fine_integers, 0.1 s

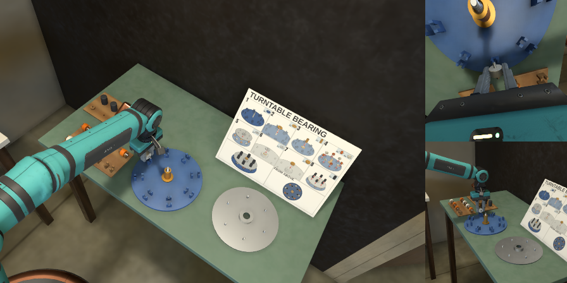R 694 67 852, 0 0 -100, -100 1 0, 27. Camera 246 -393 1847, 53 26 -81, 60 -79 14
69410,6675,85233,-22019,22336,3,2657

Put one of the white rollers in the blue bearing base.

69338,6821,84607,-22024,22333,9,0
